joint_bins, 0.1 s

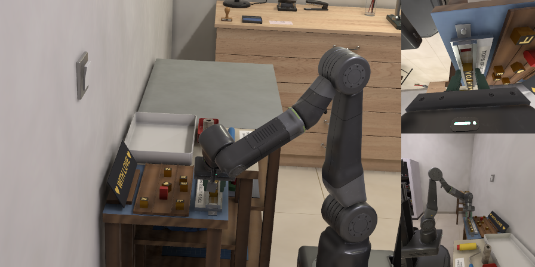R joints -21 17 102 -31 76 123, 439 -31 843, 0 -54 -84, 100 0 0, 33. Torso joints 214. Base. Camera 453 1638 1711, 2 -92 -39, -100 -4 4

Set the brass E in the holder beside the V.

128 126 124 128 133 125 77 128 128 128 128
